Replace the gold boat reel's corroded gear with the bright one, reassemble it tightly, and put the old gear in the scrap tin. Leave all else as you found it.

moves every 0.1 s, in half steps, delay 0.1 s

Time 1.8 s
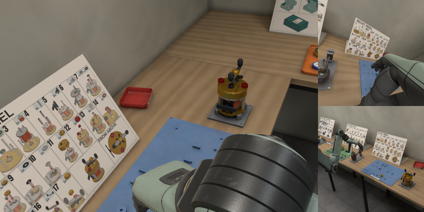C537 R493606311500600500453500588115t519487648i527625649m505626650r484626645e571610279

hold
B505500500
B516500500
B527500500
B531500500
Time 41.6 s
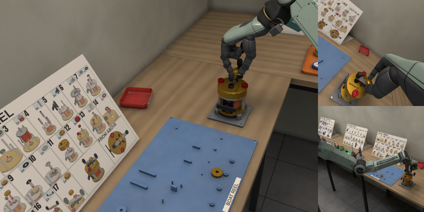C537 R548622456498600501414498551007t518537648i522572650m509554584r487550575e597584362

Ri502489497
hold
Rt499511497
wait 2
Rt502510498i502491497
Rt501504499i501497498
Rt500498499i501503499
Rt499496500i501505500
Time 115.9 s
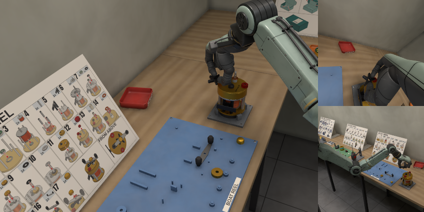C537 R531625443500600500469500595009t522535629i524574631m508553580r487551571e583597344

R444578460
R453590467500502500500m500501498r500501498
R465590474
R478582482
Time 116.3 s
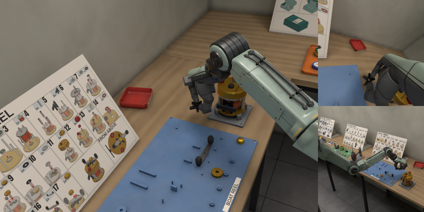C537 R517642433501600500472500596009t522535629i524574631m508554577r487552568e579601336

R489566491
R496550498
R500538498
R500520500500502502500
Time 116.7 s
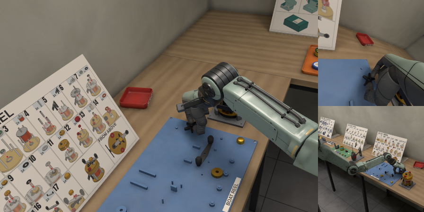C537 R514658431501600500472500596009t522535629i524573631m508554576r487552568e578602334

hold
hold
Rt500503498i501496498
Rt500501499i500498499
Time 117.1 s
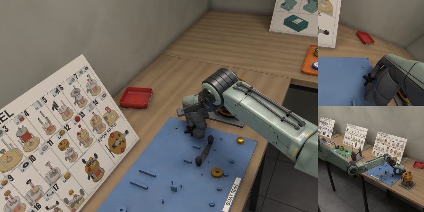C537 R514660430500600500473500596009t522535629i524574631m508554576r487552568e578602334

Rt500499500i500501500
hold
Rt500498500i500501500
Rt500498500i500502500
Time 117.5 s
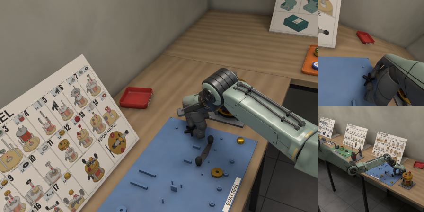C537 R514660430500600500473500596010t522535629i524574631m508554576r487552568e578602334

Rt500497500i499503500
Ri499506500m500499504r500499503
Rt500499500i499504500m500500507r500497507
Rt500501500m500500507r500497508
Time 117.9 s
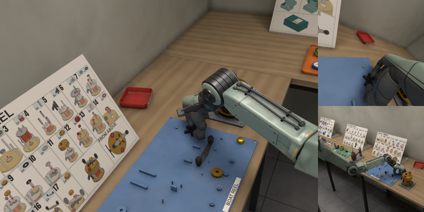C537 R514660430500600500473500596016t522531629i523579631m508554578r487551570e578602334

R500496500m500500507r500499507
R502476500m500499506r500500505
R506454503m500499505r500500503
R515432510
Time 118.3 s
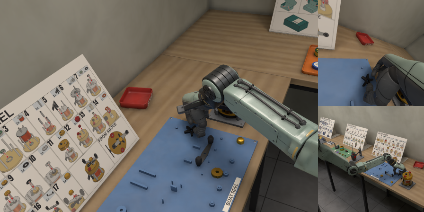C537 R514656431500600500473500596015t522532629i523580631m508553587r487549578e579602334

R524416519
R531412525500498500500
R539414530
R548422537
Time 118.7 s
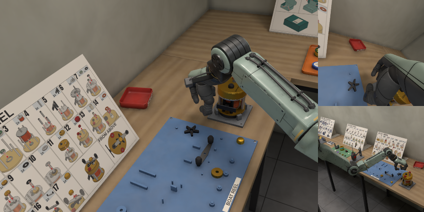C537 R520638435499600501472499596015t522532629i523580631m508553589r487549579e580601336

R558434544
R567450551
R575466554
R576482556500498500500
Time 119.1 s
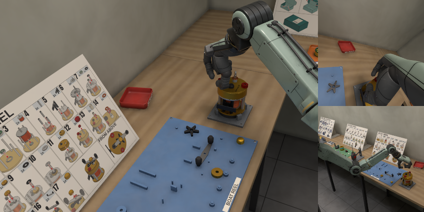C537 R534625445500600500472500596015t522532629i523580631m508553589r487549579e583597344

R574496556
R556516542
R534534524
R515538512500500498500
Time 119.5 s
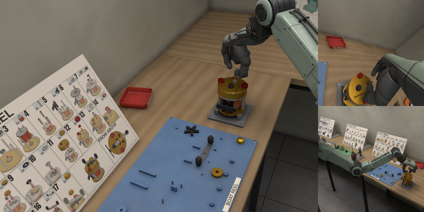C537 R548626456499600500471500596015t522532629i523580631m508553589r487549579e590594351

R504532502
R500518500
hold
R498500498
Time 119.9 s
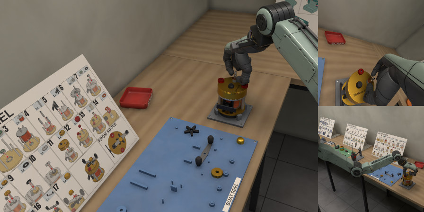C537 R549632457500600500471500596015t522532629i523580631m508553589r487549579e591594351

hold
hold
hold
Rt500503500i500496500
Rt500505500i501494500
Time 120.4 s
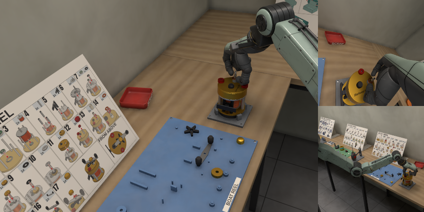C537 R549632457500600500471500596015t522532629i523580631m508553589r487549579e591595351

hold
Ri501494499
Ri501494500
Rt500502500
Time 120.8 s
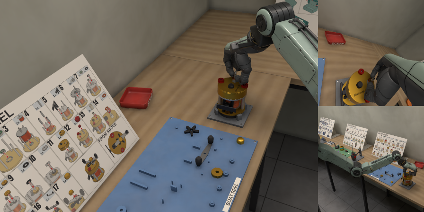C537 R549632457500600500471500596006t522537629i524573631m508553589r487549579e591595351

Rt500502499i500495500
Rt500503500i500499500
Rt500500499i500498499
Rt501502498i501496497m500500496r500500497
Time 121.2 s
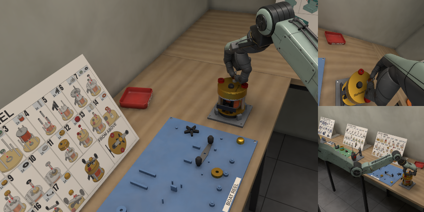C537 R549632457500600500471500596003t522539629i524569631m508553589r487549579e591595351

hold
Rt500504499i501494498m500500496r500500496
Rm500500496r500500497
Rt500502500i501496499m500500496r500500497
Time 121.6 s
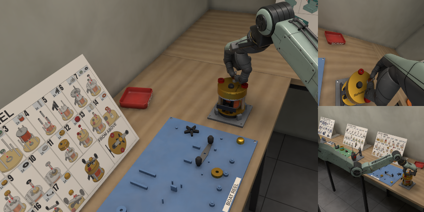C537 R549632457500600500471500596003t522538629i524569631m508553585r487549575e591595351

Rt500503499m500500496r500501497
R500490500i501495497m500500497r500501497
R500468500
R500450498t500504498i500494497m500501498r500501498
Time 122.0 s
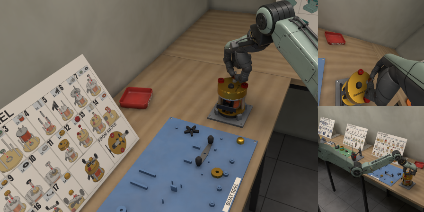C537 R549630457500600500471500596003t522539629i525569631m508553580r487550572e591594351

R500444498t500503499i500496499m500500499
R496452477m500500501r500501500
R488470440i501496498r500500501
R483490410t500504498
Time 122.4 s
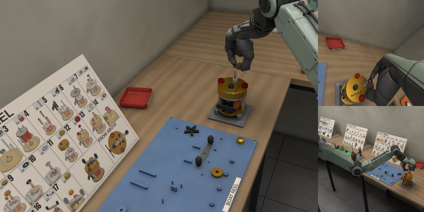C537 R548619453500600500471500596003t522538629i524568631m508553579r487551570e590593352

R483498398
R481504395498502500500t501505498i501496498m500500499r500500499
R483510398
R482526402m500500498
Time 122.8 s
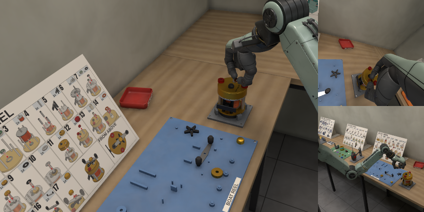C537 R544619430500600501472499596003t522538629i525568631m508553580r487550571e590604338

R483548410t500505498r500500499
R488572428
R491590451
R494600465
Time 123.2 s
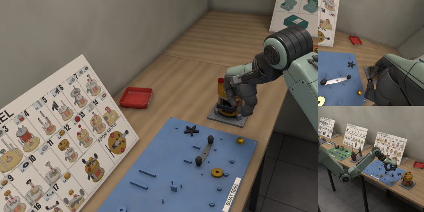C537 R541631413500600501472499596003t522538629i525568631m508553578r487550570e593614322

R497602474500502500500
R498592480
R497574488
R499556494
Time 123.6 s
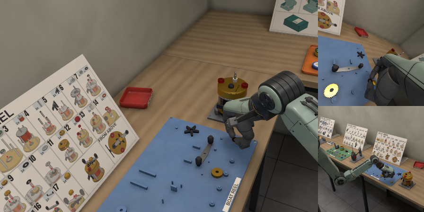C537 R540652407500600500473500596003t522538629i525568631m508553578r487550569e598619311

R500544498
R500528500
R500510500
hold
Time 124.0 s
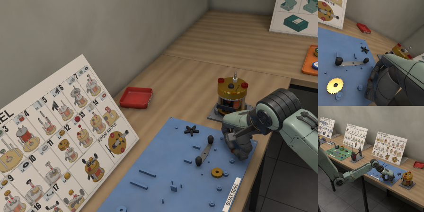C537 R540660407500600500473500596003t522538629i525568631m508553578r487550569e599620308

hold
R500500500t500502499i500498499
Rt500501500i500499500
Rt500499500i500501500
hold
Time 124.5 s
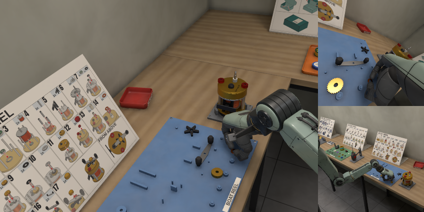C537 R540660407500600500473500596003t522538629i525568631m508553578r487550569e600620308

Rt500498500i500502500
Rt500498500i500502500
Rt500495500i499506500m500500501r500500501
Rt500497500i499509500m500499506r500499505
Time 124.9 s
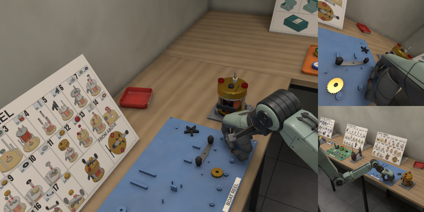C537 R540660407500600500473500596006t522536629i525569631m508553578r487550569e600620308

Rt500500499i499506500m500500507r500499507
Rt500503500m500500507r500499506
R500488500t500503500m500500506r500499505
R502466502t500502500i499500500
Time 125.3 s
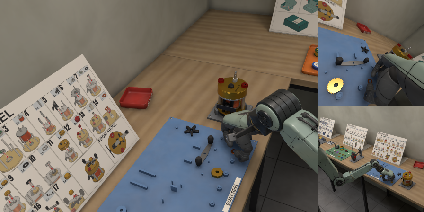C537 R540660407500600500473500596011t522535629i524577631m508553585r487549576e600620308

R501440508500502500500
R502418516500504500500r500500501
R504408521498506500500
R504404523498506500500
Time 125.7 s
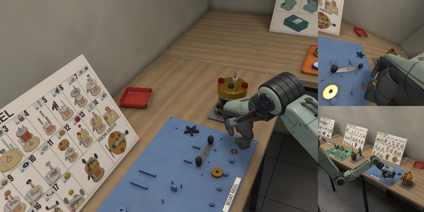C537 R541648409500600501474499597009t522537629i523577631m508552589r487548579e598618312

R507408533498506500500
R509416547498510498500
R511432564500514498500
R514454580500514500500
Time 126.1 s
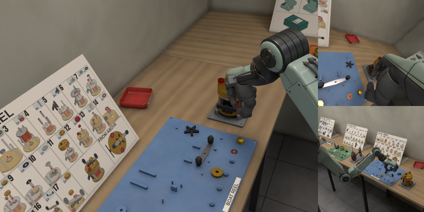C537 R542628416500600500480500598008t522537629i523577631m508552589r487548579e592613323

R516474592500516500500
R518490596500518500500
R520498597502516500500
R518500598502516500500
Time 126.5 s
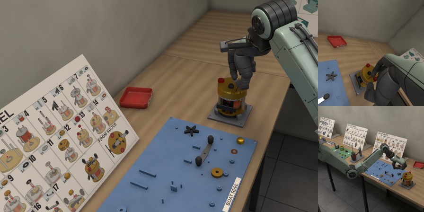C537 R545621436500600499493501600008t522537629i523577631m508552589r487548579e588603339

R517506586502516500500
R513518566504512500500
R508532541504508500500
R502544516
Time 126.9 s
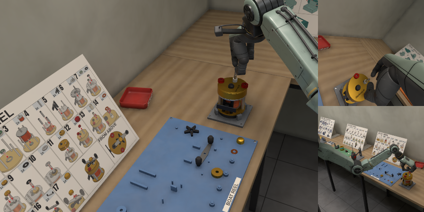C537 R549623454500600499504501600008t522537629i523577631m508552589r487548579e586593350

R500548502
R498544498
R498528500
hold
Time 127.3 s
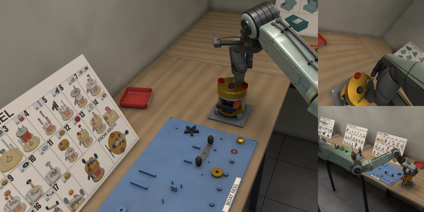C537 R549632457500600500505500600008t522537629i523577631m508552589r487548579e587594350

R500504498
hold
R500500500
hold
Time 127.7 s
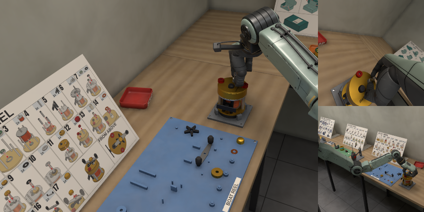C537 R549634457500600500505500600009t522537629i523577631m508552589r487548579e587594349

Rt500503500i500496500
Rt501504500i501495500
Rt501499500i501495500
Ri501495500
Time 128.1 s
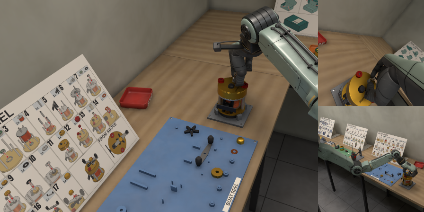C537 R549634457500600500505500600006t522538629i524574631m508552589r487548579e587594349

Ri500495500
Ri500495500
Rt499500500i500495500
Ri500497500
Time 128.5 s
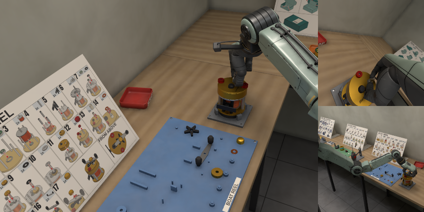C537 R549634457500600500505500600005t523536629i524568631m508552589r487548579e587594349

Rt500503498i501498498r500500499
Rt501505498i501497497m500500496r500500496
hold
Rt500504499i500496498m500500496r500500496
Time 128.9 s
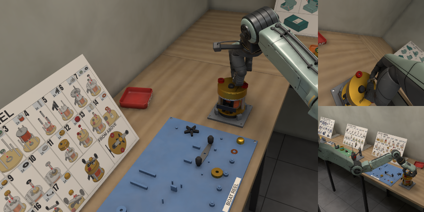C537 R549634457500600500505500600002t522538628i525566630m508552588r487548578e587594349

Rm500500496r500500497
Rm500500496r500500497
Rm500500496r500501497
R500486500
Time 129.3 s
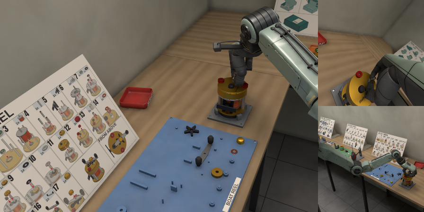C537 R549634457500600500505500600002t522538629i525566630m508552582r487549573e587594349

R500462500m500501497r500501498
R500444500
R500436500i501496499r500501498
R498442496
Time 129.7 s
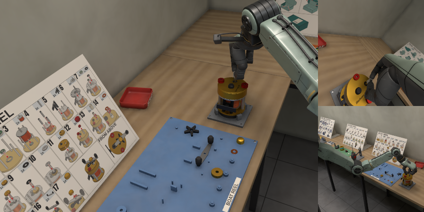C537 R549626457499600500505500600002t522538629i525566630m508553579r487550571e586593350

R495456491498498500500
R481474470498492498500
R462488440500484498500
R453498417500478500500
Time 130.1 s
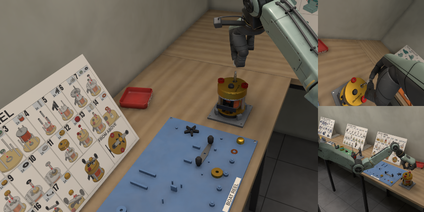C537 R547616454500600500502500600002t522538629i525566631m508553578r487551569e585592351

R449500410500476500500
R449508412498478500500
R451520416498478500500
R459544431498480500500
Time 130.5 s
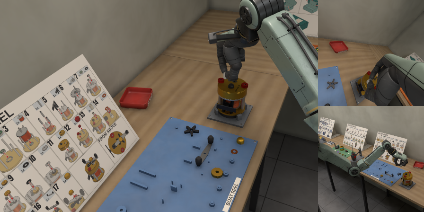C537 R537617434500600501486499599002t522538629i525566631m508553578r487551569e583601339

R472574457498486500500
R486596478498492500500
R495602489498494502500
R498594496
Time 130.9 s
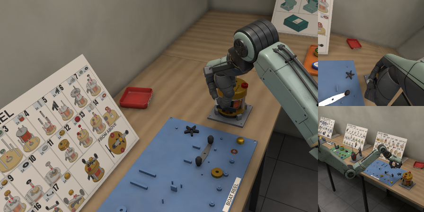C537 R530631424501600500475500597002t522538629i525566631m508553578r487551569e586608329

R498582496
R498568498502498500500
R500556498
R502544500
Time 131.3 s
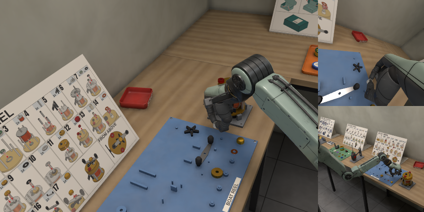C537 R530648423500600499473501596002t522538629i525566631m508553578r487551569e588611325

R502538500
R500526500
hold
R500500500
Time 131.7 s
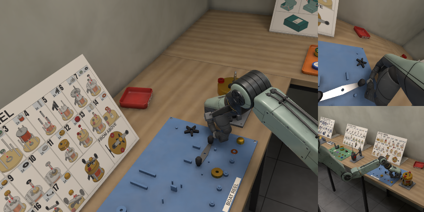C537 R530658423500600500472500596002t522538629i525566631m508553578r487551569e589612324

hold
hold
Rt501502499i500498499
Rt501500500i500499500
R500500500t500499500i500501500
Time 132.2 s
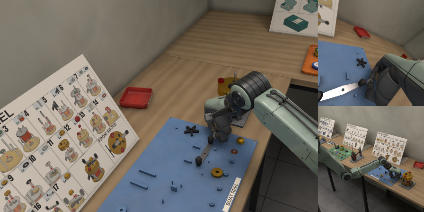C537 R530658423500600500472500596002t522538629i525566631m508553578r487551569e589612324

hold
Rt499499500i500501500
Rt500498500i500501500
Rt500495499i500504499
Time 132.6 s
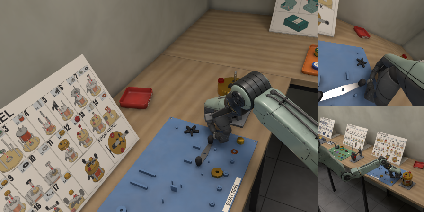C537 R530658423500600500472500596004t522537629i525567632m508553578r487551569e589612324

hold
Rt500499500i499505500m500499504r500499504
Rt500503501i499504500m500500507r500499506
R500488500t500504500m499500507r500498507
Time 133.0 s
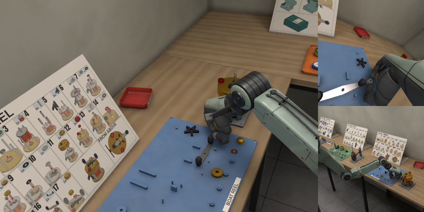C537 R530658423500600500472500596011t522532628i525572631m508553579r487550570e590612324

R500468500t500504500m499500506r500499506
R506450505t500503500m500499505
R515446514m500500503r500500503
R520454520
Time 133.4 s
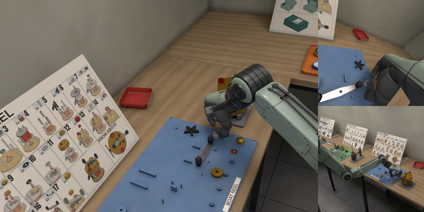C537 R530652423500600501472499596007t522537629i524574631m508552588r487548578e589612324

R518470520m500500501
R513484513
R506494505
hold
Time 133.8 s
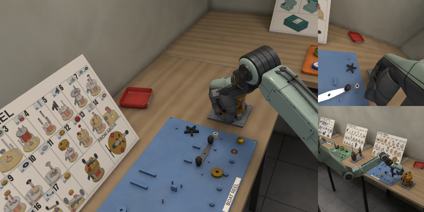C537 R534645427500600500472500596006t522538629i524574631m508552590r487548580e589610328

hold
Rt500499501i499502502
Rt500492509i497512512
Rt501477519i496530519
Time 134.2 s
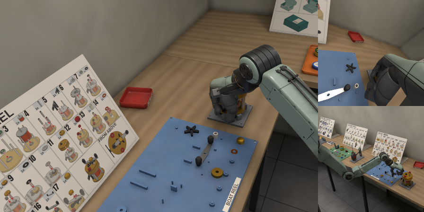C537 R534645427500600500472500596007t522537630i523576632m508552590r487548580e589610328

R500500500t502458518i497542514
Rt500462509i499534504
Rt496474500i500518499
Rt496488498i500507499
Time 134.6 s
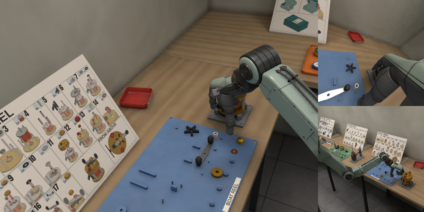C537 R534645427500600500472500596072t523495649i519621649m508552590r487548580e589610328

hold
hold
hold
hold
R500480500t500508502i500497501
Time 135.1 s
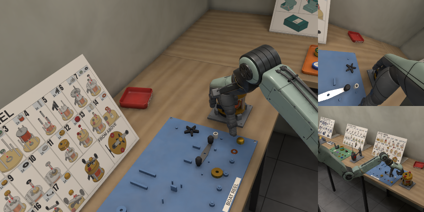C537 R534645427500600500472500596082t520487647i519623649m508552590r487548580e589610328

R500456500t500511501i500494501
R500440500500502500500t500513501i500491501
R500430500500504500500t500512500i500490500
R500412500498506500500t500511500i500490500
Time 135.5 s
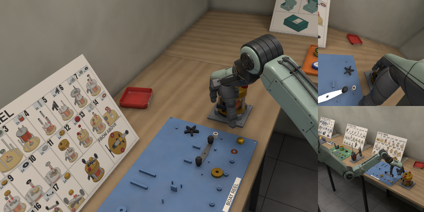C537 R534637427500600501473499596067t520498649i520616650m508552590r487548580e588609330

R502402502498510500500t500511500i500490500
R509416511500518500500t500511500i500490500
R518440518500528498500t500511500i500490500
R528470525500534498500t500510500i500489500
